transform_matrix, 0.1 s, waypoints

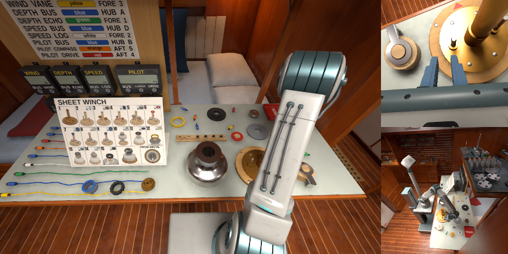R 393 -243 98, -55 16 -82, 29 96 0, 20. Base. Head -1 47. Camera 3 150 647, 68 -1 -73, -1 -100 0
matrix: -0.787 0.287 -0.546 0.393 0.239 0.958 0.160 -0.243 0.569 -0.004 -0.822 0.098; gripper: 0.020
base: 0.000 0.000 0.000
head: -0.014 0.823

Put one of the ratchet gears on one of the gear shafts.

matrix: -0.788 0.337 -0.515 0.445 0.280 0.941 0.188 -0.327 0.548 0.004 -0.836 0.087
base: 0.000 0.000 -0.001
